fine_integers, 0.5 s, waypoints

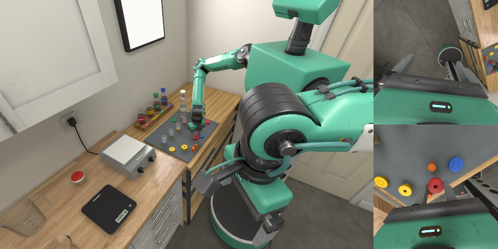R 355 -277 72, 0 0 -100, -98 -22 0, 40. L 541 451 589, 0 0 -100, 0 -100 0, 110. Base. Camera 689 583 932, -23 -74 -64, -95 30 -1
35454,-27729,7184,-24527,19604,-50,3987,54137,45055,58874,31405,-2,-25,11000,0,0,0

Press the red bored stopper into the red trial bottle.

47311,-38762,17022,-25780,18046,-43,2997,54153,45014,58867,31417,0,-26,11000,-1,-1,-3
